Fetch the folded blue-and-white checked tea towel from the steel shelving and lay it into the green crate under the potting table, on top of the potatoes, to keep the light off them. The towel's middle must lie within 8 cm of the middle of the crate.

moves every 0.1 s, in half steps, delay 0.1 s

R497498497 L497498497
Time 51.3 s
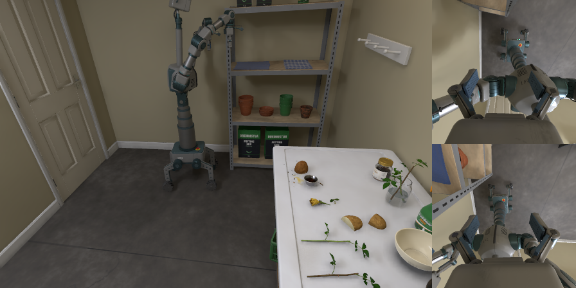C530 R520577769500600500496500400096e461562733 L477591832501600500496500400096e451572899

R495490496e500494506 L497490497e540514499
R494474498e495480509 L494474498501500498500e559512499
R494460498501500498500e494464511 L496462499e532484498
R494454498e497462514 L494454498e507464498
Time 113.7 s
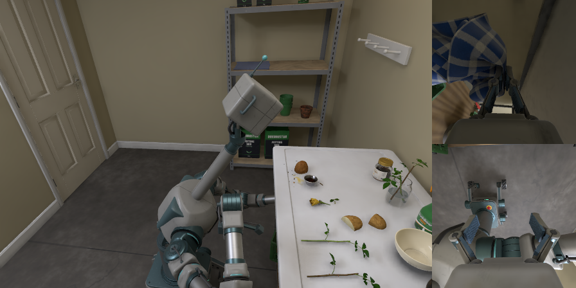C530 R499695398500600500482500402096e493679329 L642744490591507458506400497004e519768541

L512568499514502527500e522482500
L483574511515500529500
L460572521513500529500
L450566526512498527500e479500534
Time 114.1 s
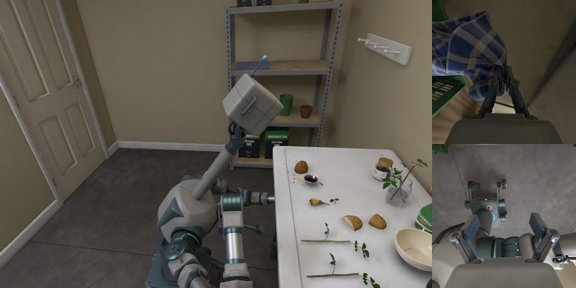C530 R499695398500600500482500402096e493679329 L643760490586529459526404487004e524763542

L445564527512498527500e477500534
L447564530512500527500e479502528
L447564528512500527500
L445566527514500527500
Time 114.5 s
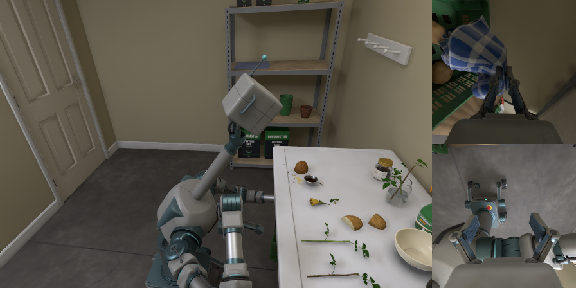C530 R499695398500600500482500402096e493679329 L632775496579550463545413479004e518764550

L447560528514500525500
L450558526512498525500
L452558524510498525500
L456552524510500523500
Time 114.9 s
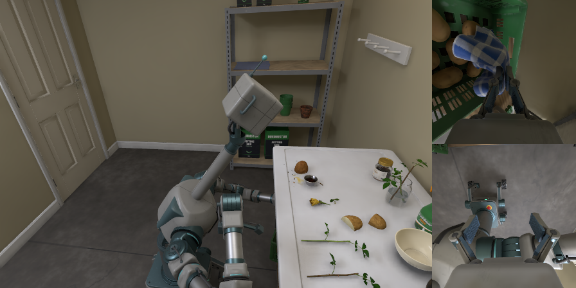C530 R499695398500600500482500402096e493679329 L621789502568567469561425472004e513764555

L456550522510500521500
L456550522510498521500
L456550522510498523500
L456550522510500523500
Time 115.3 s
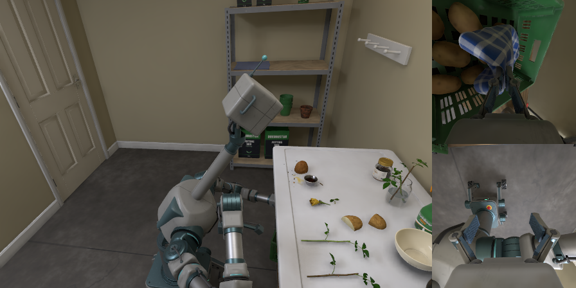C530 R499695398500600500482500402096e493679329 L613800506558577474570436468004e510764559

L456548522510500523500e494506497
L458548522510500521500
L460546521508498521500
L464538519508498519500
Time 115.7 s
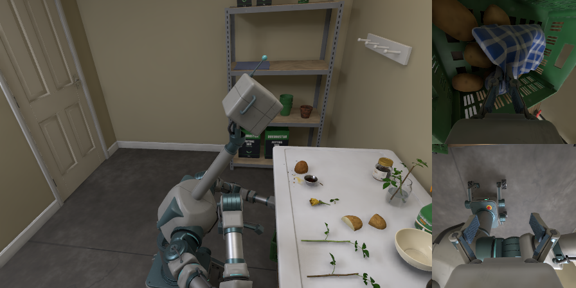C530 R499695398500600500482500402096e493679329 L602813511543588481581453464004e508765560

L473528514507500513500
L481518508505500508500
L490508505
hold
